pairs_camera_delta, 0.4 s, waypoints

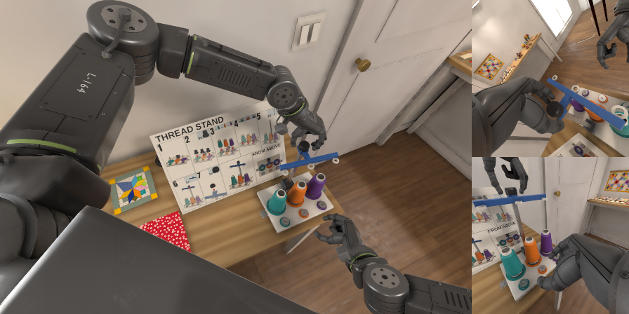R 230 184 577, -51 9 86, 62 -65 43, 24, tips 12 13 104, 12 64 105, 5 36 63, -8 34 55, -18 33 50. L 188 -34 593, 0 56 83, -100 -6 4, 41, tips 13 -12 105, 20 -66 106, 5 -66 105, -9 -34 55, -18 -33 50. Base. Head 23 56. Camera 740, 0 -56 -83

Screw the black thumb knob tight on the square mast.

R: position x=+0 y=+0 z=+0 grip=-1 thumb thumb_x=+0 thumb_y=+0 thumb_z=+0 index index_x=+0 index_y=+0 index_z=+0 middle middle_x=+0 middle_y=+0 middle_z=+0 ring ring_x=+0 ring_y=+0 ring_z=+0 little little_x=+0 little_y=+0 little_z=+0 | L: position x=+0 y=+1 z=+0 rotation rx=+0.1 ry=-13.8 rz=-21.2 grip=-1 thumb thumb_x=+0 thumb_y=+0 thumb_z=+0 index index_x=+0 index_y=-1 index_z=+0 middle middle_x=+0 middle_y=+0 middle_z=+0 ring ring_x=+0 ring_y=+0 ring_z=+0 little little_x=+0 little_y=+0 little_z=+0 | base forward=+0 left=+0 turn_left=+0.0
